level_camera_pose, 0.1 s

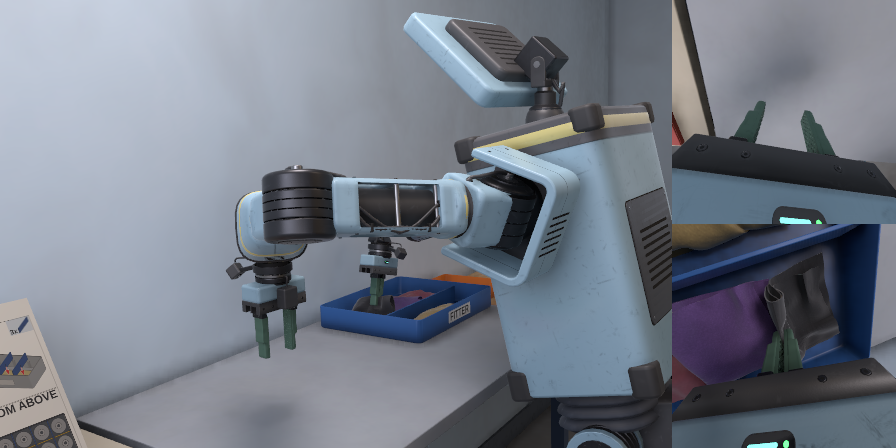R 84 480 1887, -14 97 -20, -63 -25 -74, 3. L -123 390 1240, 0 100 0, 69 0 73, 51. Base. Camera 534, -1 14 99, 100 5 0
R521620722486597480437475426003 L469597560500600500569500573051 B500500500

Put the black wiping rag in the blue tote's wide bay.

R522622723486597480438475426000 L469598560
